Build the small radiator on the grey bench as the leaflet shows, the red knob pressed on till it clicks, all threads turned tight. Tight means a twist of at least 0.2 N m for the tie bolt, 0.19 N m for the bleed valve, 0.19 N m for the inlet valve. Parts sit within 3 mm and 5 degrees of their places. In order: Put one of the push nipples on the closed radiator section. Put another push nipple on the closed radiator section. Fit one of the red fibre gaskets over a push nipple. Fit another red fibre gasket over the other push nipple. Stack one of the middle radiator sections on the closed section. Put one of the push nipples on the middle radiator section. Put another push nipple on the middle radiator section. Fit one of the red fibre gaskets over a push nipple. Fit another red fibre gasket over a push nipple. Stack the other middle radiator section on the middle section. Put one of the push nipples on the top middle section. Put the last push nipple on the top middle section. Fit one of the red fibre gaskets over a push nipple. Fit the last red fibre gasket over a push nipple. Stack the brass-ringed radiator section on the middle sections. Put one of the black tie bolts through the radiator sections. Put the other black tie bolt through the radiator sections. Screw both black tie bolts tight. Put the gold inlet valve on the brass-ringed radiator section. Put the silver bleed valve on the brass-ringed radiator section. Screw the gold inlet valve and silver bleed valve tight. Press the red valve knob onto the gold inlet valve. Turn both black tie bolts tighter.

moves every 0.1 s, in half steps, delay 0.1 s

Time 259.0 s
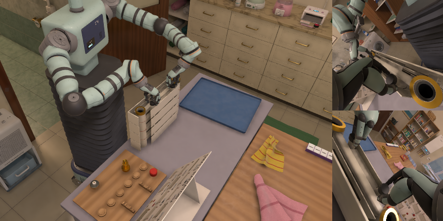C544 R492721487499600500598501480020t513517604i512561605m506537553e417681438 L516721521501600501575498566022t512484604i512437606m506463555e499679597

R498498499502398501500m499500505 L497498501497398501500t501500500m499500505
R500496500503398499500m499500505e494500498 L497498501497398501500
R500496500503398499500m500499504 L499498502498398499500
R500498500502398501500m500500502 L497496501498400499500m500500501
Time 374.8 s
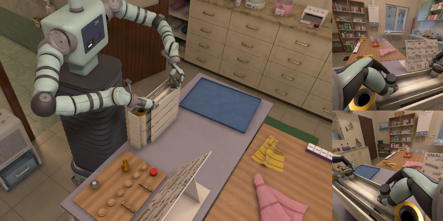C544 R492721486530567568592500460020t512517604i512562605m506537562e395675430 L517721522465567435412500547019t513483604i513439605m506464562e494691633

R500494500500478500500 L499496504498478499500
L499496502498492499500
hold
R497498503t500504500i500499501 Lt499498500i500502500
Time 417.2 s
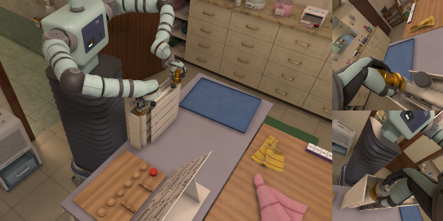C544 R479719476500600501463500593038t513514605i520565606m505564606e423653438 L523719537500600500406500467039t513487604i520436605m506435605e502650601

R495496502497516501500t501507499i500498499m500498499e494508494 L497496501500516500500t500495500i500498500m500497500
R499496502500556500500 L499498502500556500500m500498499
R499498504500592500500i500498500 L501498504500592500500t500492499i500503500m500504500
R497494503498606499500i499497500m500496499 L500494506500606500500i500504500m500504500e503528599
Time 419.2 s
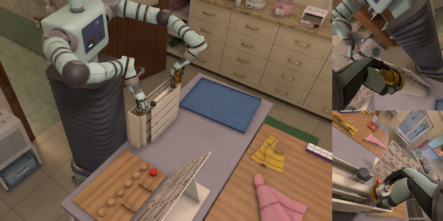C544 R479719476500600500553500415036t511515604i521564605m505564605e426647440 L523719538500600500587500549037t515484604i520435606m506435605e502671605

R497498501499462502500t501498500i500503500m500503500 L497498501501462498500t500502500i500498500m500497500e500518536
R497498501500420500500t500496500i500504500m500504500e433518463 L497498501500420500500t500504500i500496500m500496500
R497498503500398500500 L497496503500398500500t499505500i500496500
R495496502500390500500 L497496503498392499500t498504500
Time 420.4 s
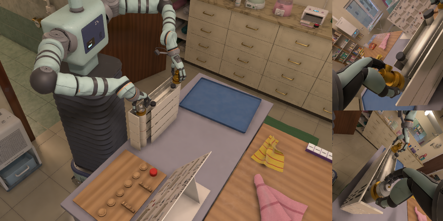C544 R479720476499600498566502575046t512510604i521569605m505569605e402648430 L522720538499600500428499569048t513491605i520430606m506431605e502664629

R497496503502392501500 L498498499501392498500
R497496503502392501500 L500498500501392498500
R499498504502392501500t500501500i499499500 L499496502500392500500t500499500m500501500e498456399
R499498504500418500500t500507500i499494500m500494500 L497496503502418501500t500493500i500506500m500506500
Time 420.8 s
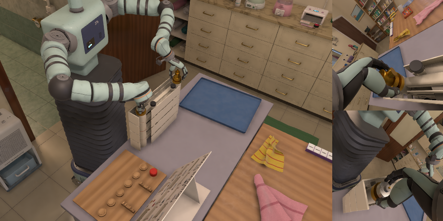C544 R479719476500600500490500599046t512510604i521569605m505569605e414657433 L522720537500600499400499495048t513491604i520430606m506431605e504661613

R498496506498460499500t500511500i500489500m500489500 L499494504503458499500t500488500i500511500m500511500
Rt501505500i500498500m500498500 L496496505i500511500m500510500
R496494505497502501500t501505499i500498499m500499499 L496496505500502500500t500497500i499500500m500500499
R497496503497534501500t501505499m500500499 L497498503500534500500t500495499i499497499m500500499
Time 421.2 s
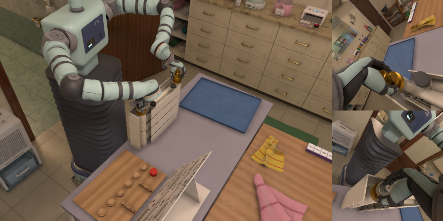C544 R479719476500600500463500593036t512515605i520563606m505564605e422659437 L523719537500600500406500467035t513486605i521439606m506438606e503655602

R497498501500578500500t501508499i500496499m500496499 L497498503500578500500i499498499
R497496503500602500500 L498496506500602500500t499491498i500504499m500506499
R497496503498608499500e429472474 L500496506500608500500t498492499
R499498504498608499500i499496500 L500496506500608500500
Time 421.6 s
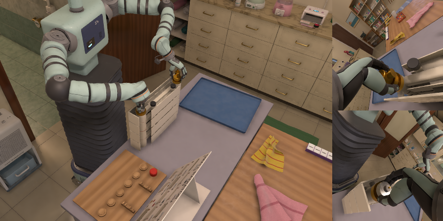C544 R479719476499600499522501598034t512516604i521563605m505564605e412657432 L522720537500600501403500526035t515484604i520437605m506437605e504661615

R499498502499608497500e457446495 L500498506498610499500t497493499
R497498501501600498500 L501498504498602499500
R497496503501588498500 L502496505500588500500
R499498504500580500500 L503496503500580500500
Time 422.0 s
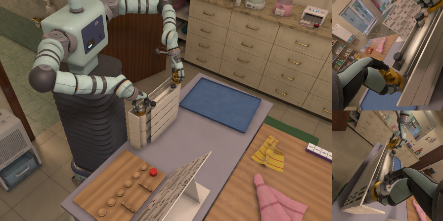C544 R478719476499600499584502554034t512517604i520564605m505564605e402646431 L522720538500600501450499587034t515483605i520437605m506436605e502664630

R499498504500586500500e506526496 L503498503499586502500
R499498502499598497500 L503496503499596502500
R499498502499604497500 L503496503497604501500
R501496503499608497500 L503498503497608501500
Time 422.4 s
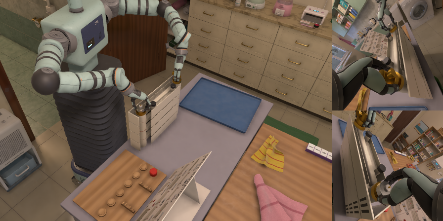C544 R478720476499600500599501487034t512517604i521564605m505564605e404649431 L522720538500600502517498599035t515484605i520437605m506437605e502668628

R501496503498608499500 L502496501497608501500t496493499
R499496502498606499500 L500496500498608499500
R499496502496576499500 L500496500498576499500
R499496502496530501500 L500496500500532500500
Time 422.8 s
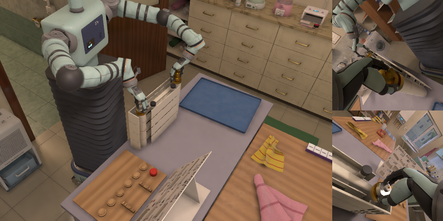C544 R479720476500600501561501421034t512516604i520563605m505564605e421650437 L522720538500600500582500557035t515484605i520437605m506437605e502673610

R497496501497506501500
hold
hold
hold
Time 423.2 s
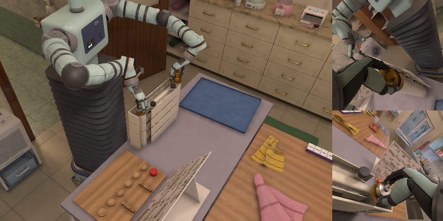C544 R479720476500600500555500417034t512516604i520563605m505564605e425649439 L522720538500600500586500551035t514484605i520437605m506436605e502672606

R498496499500504500500t501503500i499498500m500498500 L501494498500504500500t498497500i500502500m500503500
R498496499500506500500t500501500i500501500m500501500 L501494498500506500500t500501500i500501500m500501500
R500496500500502500500t500499500 L499496497500500500500i500499500m500499500
R499496502500488500500t500499500i500502500m500502500 L498496499500488500500t500502500i500499500m500499500
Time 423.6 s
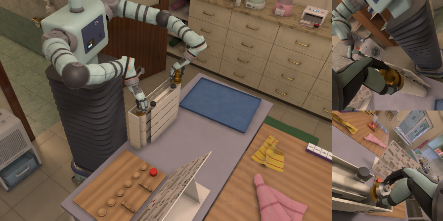C544 R479719476500600500553500415036t512515605i520564606m505564605e426649440 L523720538500600500587500549036t514485605i521436605m506436606e502672605

R497496501500450500500t500498500i500502500m500503500 L499496502500450500500t500502500i500498500m500497500e502498552
R496498501500412500500t500498500i500503500m500503500 L497496501500410500500t500503500i500497500m500497500
R496498501500396500500t500495500i500504500m500504500 L495496502498394499500t500506500i499494500m500495500
R496496501501392498500t500495500 L497496503498392499500t499505500
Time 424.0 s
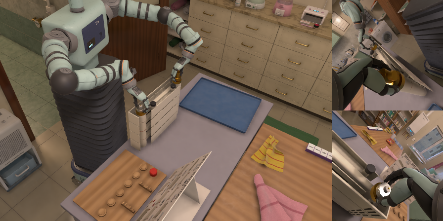C544 R479720476499600500586501448041t512513605i520566606m505567605e416651434 L523720537500600501555499584042t514487605i521433605m506433606e503671616

R496496501503394499500t500497500e428482480 L499496504498396499500i499498500
R497498501502398501500 L497496501498400499500
R500498500500406500500 L498498499498408499500
R503498499503414499500 L500500500497418501500
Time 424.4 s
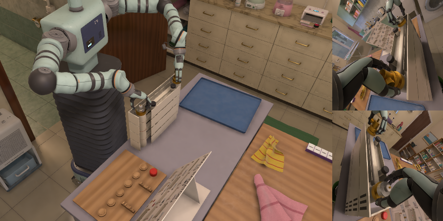C544 R478720477498600499597502525047t512509605i520569606m505569605e401649430 L522720538501600502479499598049t513491605i520430606m506430606e502664630

R503496499503416499500e503512499 L499496502497416501500m500501500
R502496501501408498500 L499496502498406499500
R499496502502396501500 L498496499499396497500
R497494503502392501500 L498494499501392498500e510480421
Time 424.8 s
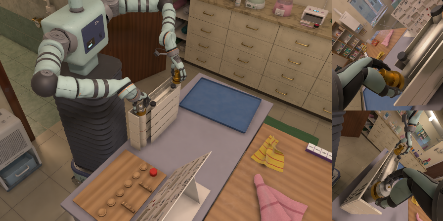C544 R479720476499600498559502581047t512509605i520569606m505569605e402651430 L522720538499600500422499562049t513492605i520430606m506430606e502661627

R496496505503392499500 L500496500500390500500t500499500
R499498504502392501500 L499496502500390500500
R499498504500400500500t501504500i500497500m500497500 L497496501503402499500t500498500i500503500m500504500
R499496504500438500500t501510500i500491500m500491500 L497496503503438499500t500493500i500509500m500510500
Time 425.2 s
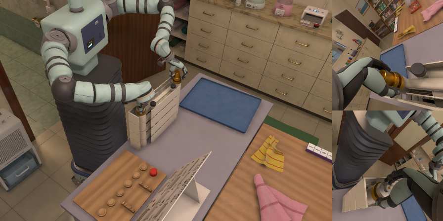C544 R479719476500600501480499598047t512509605i520569606m505569605e416659434 L523720537500600499401500485048t513491605i520430606m506431606e503656609

R499496504497476501500t501502500i500499500m500499500 L497496503500474500500t500489500i500512500m500511500
R496496505496498501500t500506499i499497499m500498499 L496496505500496500500t499490500i500505500m500506500
R496496505497516501500t500505499m500499499 L496496505502516501500t500500499i500503500m499502499
R497498503500556500500t500507499i499496500m500496500 L497498503502556501500t499497499m499505498
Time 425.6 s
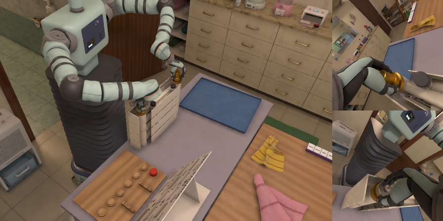C544 R479719476500600500464500593038t513515604i520565605m505565605e422660437 L523720537501600500405500468035t514486605i520438606m506438607e502653601

R497498503498592499500i500497500m500497500 L497498503500592500500t499494499i500504499m499506498
R497496503498606499500i500496500m500497500e427476472 L496496505500606500500t499493499e502530594
R497496503501608498500 L498496506500608500500t499492499i500504499m500506499
R497498501501606498500t502506499i500496499 L498498506499608502500
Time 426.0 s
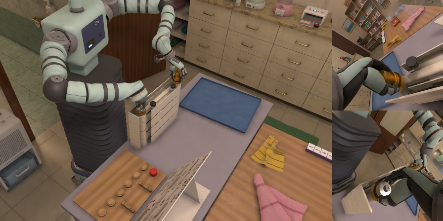C544 R479720476499600499531501595035t512516604i520564605m506564605e410657431 L522720537500600501406500535035t514486605i520439605m505438606e504658616

R497498501498604499500m500497499 L499498504497604501500
R497498503500596500500 L501498504497596501500t497494499i499505499
R497498503501586498500 L501496504498588499500
R497498503501586498500 L501496504500588500500
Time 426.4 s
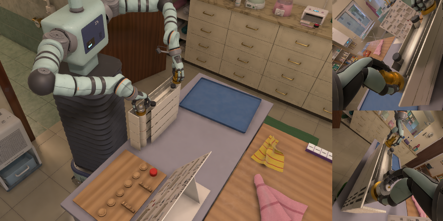C544 R478720476498600499588502548035t512517604i521564605m506564605e401649430 L522720537500600501457499590034t514485605i521439605m505438606e502661629

R499496504501596498500e515528499 L502498505500594500500
R501496504499604497500t502504500i499494500m500496500 L503496503497602501500
R501496504499608497500 L501496503497606501500
R501496503499608497500e585508529 L499498504499608502500
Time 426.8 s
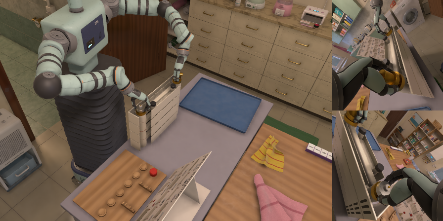C544 R478720476499600501597502475035t512517604i521564605m506564605e404653430 L522720537501600501529499596034t513485605i521438605m505439606e502667626

R499496502498608499500 L499498504499610502500
R499496504496594499500t501504500i499498500m500499500 L499496502498594499500t499497500i499504500m501504499
R501496504496554499500t500501500i500501500m500501500 L499496502498554499500t500499500i500501500m500501500
R499496504497518501500t500500499i500502500m500502500 L499496504500520500500t500501500i500499500m500499500
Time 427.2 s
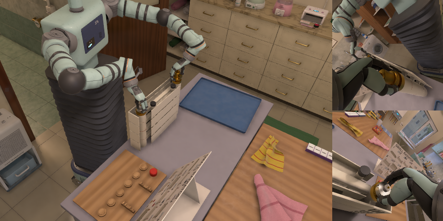C544 R479720476500600501556501417035t512515605i520563606m506563605e423653437 L522720537500600499585500553035t513485605i520438606m505439606e502671608

R499496504497502501500t501499500i500503500m500502500 L499496504502500501500t500502500i500499500m500498500e500508489
R499496502498478499500t501499500i500503500m500503500 L499496504502476501500t500503500i500498500m500498500e500516517
R499498502500436500500t501498500i500503500m500503500e445514469 L499498504500436500500t500503500i500498500m500498500
R497496503500404500500t501495500i500504500m500504500 L499496504501404498500t500506500i500494499m500492499
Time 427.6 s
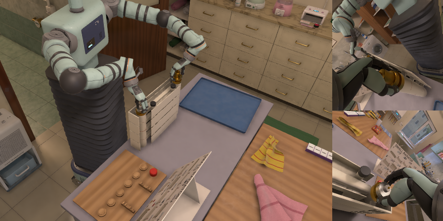C544 R479720476499600500565500424040t512513604i520566606m506566605e423653438 L523720537500600501579500561040t513487605i521435606m505436606e502672607

R495496502500394500500 L497496503498394499500t500503500i499494500m500492499
R496496501501392498500t500497500 L496496501498392499500i499496500m500495499
R498498499502392501500 L497498501498394499500m500499500
R498498499502396501500 L498496499498400499500i500501500m500501500
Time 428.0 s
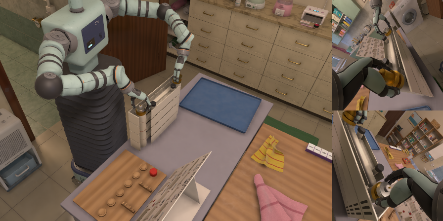C544 R478720477498600499600502494047t513509604i520569606m506569605e405654430 L523720538501600502510498599050t513491605i520429606m505429605e502671626

R500496500503406499500 L498498499497408501500
R503496499503414499500 L499498502497414501500m500501500
R503496499501412498500 L499496502498410499500
R502496501501402498500 L497496501498400499500
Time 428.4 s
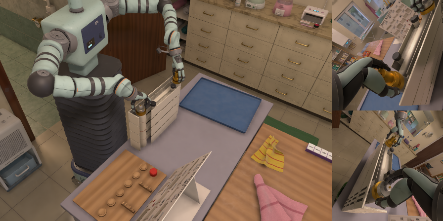C544 R478720476499600499580502561047t513509604i520569606m506569605e400651430 L522720538500600501443499582049t513491605i520430606m505430606e502664630

R499496504502392501500 L498496499498392499500
R498496506502390501500 L500496500500390500500
R499496504502392501500 L500498500502390501500
R499496504502392501500t500501500m500499500 L497498501503392499500m500501500e498456395
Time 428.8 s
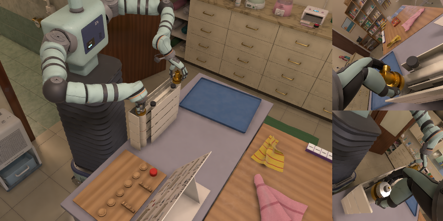C544 R479720476500600500511500599047t513509604i520569606m506569605e410659431 L523720537499600499401499515049t513491605i520430606m505430606e503662618

R499496504500418500500t500507500i500494500m500494500 L497496503503418499500t500494500i500506500m500507500
R497496503497458501500t500511500i500489500m500489500 L499494504503460499500t500489500i500511500m500512500
R496496505497488501500t500504500i500499500m500499500 Lt500489500i500511500
R496496505498504499500t500506499i499499499m500498499 L496494505500502500500t500496499i500501499m500501499
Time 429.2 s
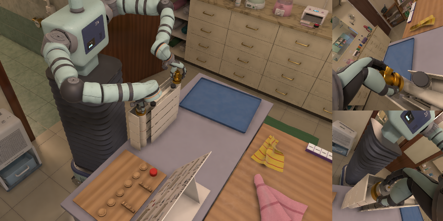C544 R479720476500600501462499592035t513516605i521564606m506564606e422662437 L523720537500600500406500467037t513486605i520437606m505438606e503655602

R497498503498536499500 L497496503500534500500t500494498i500499499m500500498
R497498503498576499500t501508499i499496499m500496499 L497498503500576500500i499499499
R497496503498600499500 L498498506500602500500t499492499i499504500m500505499e503534591
R497496503500608500500 L498496506500610500500
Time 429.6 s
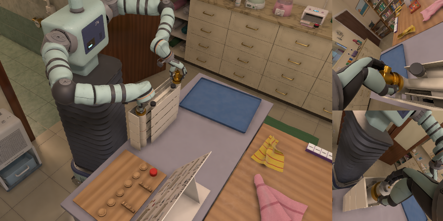C544 R479720476500600499500501600035t511517604i520564605m506564605e416661434 L522720537500600500400500504035t514485604i520437605m505437605e503658609

R497498503500608500500m499496499 L500496506500608500500t497493500
R497498501498606499500 L500498506498606499500t497493499
R497498501501602498500 L501498504497602501500
R499498504501594498500 L502498505500594500500i500504499
